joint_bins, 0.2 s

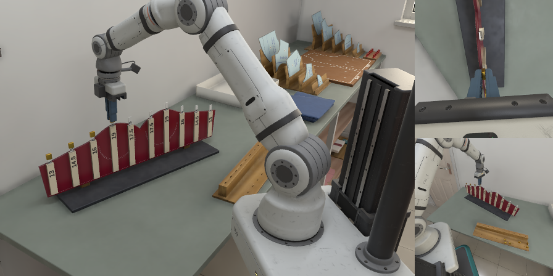R joints 54 40 79 0 60 -81, 431 -508 234, 1 -1 -100, -45 89 -2, 6. Torso joints 532. Base. Camera 461 682 768, -25 -85 -46, -97 26 4

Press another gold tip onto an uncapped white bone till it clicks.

128 126 129 129 129 127 49 128 128 128 128
